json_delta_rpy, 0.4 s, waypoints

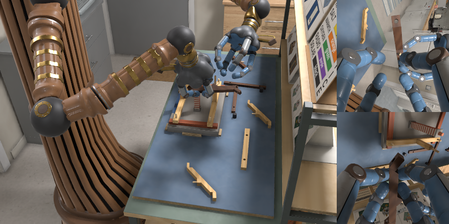R 584 -251 306, 13 46 -88, 63 65 43, 22, tips 0 -20 178, 22 2 178, 2 21 178, -19 -2 178. L 666 -159 335, -30 -83 -47, 47 -56 68, 41, tips 0 31 179, 31 0 179, 0 -30 179, -30 0 179. Base. Camera 759 -1334 1052, -21 76 -61, 97 22 -5

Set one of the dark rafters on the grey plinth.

{"right": {"position": {"x": -6.1, "y": 8.8, "z": 10.0}, "rotation": {"roll": 0.9, "pitch": 0.3, "yaw": 0.1}, "grip": 0.03, "thumb": {"thumb_x": 1.0, "thumb_y": 5.1, "thumb_z": -2.7}, "index": {"index_x": -8.9, "index_y": -6.7, "index_z": -5.0}, "middle": {"middle_x": -4.8, "middle_y": -7.0, "middle_z": -3.1}, "ring": {"ring_x": 6.1, "ring_y": 5.3, "ring_z": -3.0}}, "left": {"position": {"x": 36.1, "y": -40.9, "z": 12.0}, "rotation": {"roll": 4.6, "pitch": 6.8, "yaw": 2.9}, "index": {"index_x": 0.1, "index_y": 0.0, "index_z": 0.0}, "middle": {"middle_x": 0.0, "middle_y": -0.1, "middle_z": 0.0}, "ring": {"ring_x": -0.1, "ring_y": 0.0, "ring_z": 0.0}}, "base": {"forward": 0.2, "left": 0.2, "turn_left": 0.0}}
